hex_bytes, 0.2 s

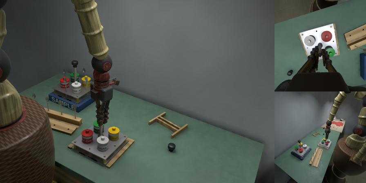R -102 742 1018, 0 100 0, -74 0 67, 11. Base. Camera 896, 4 50 87, 100 -8 0

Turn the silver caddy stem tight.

8008008007FF7FE80DD2C800800800
